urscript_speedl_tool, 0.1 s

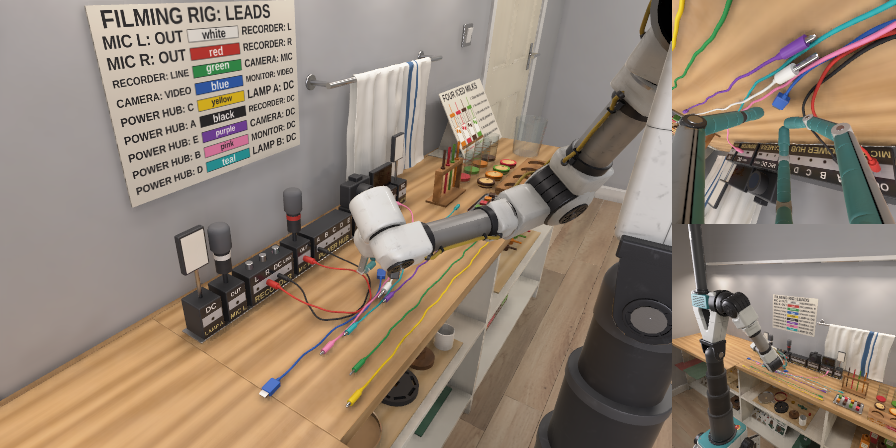R 87 553 880, 7 74 67, -99 -3 14, 21, tips 0 -37 200, 6 3 200, -6 3 200. Base. Camera 600, 0 46 89, 100 0 0

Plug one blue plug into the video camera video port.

speedl(in_tool([0.049, -0.002, 0.053, 0.00, 0.00, 0.00]), a=5)
rq_move(226)
set_thumb([0.000, 0.000, 0.000])
set_index([0.000, 0.000, 0.000])
set_middle([0.000, 0.000, 0.000])
set_base([0.000, 0.000, 0.00])
